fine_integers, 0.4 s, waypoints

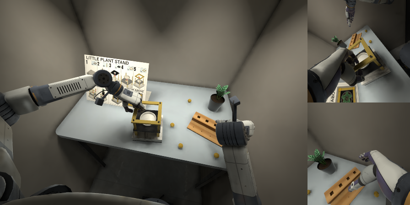R 498 -270 993, 64 6 -76, 9 -100 0, 96, tips 15 -12 123, 21 106 124, 4 106 125, -13 107 122, -28 104 102. L 486 174 977, 0 -10 -99, -9 99 -10, 11, tips 17 -27 107, 18 -64 109, 7 -43 66, -9 -41 58, -19 -34 61. Base. Camera 127 15 1480, 65 13 -75, 19 -98 0
49832,-26989,99299,-29175,-1343,-10658,9600,1496,-1207,12305,2110,10568,12423,396,10634,12532,-1253,10671,12162,-2814,10437,10222,48550,17434,97670,1370,-31319,1592,1135,1723,-2746,10737,1766,-6414,10863,658,-4347,6563,-930,-4107,5825,-1858,-3394,6070,0,0,0

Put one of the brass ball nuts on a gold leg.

49839,-26987,99302,-29147,-1370,-10682,9600,1492,-1200,12307,2113,10562,12425,393,10631,12533,-1256,10666,12164,-2815,10434,10224,48568,17446,97672,1373,-31319,1603,1794,1715,-2378,10625,1676,-6977,10799,657,-4329,7408,-1028,-4006,6455,-2074,-3835,5943,-7,0,0
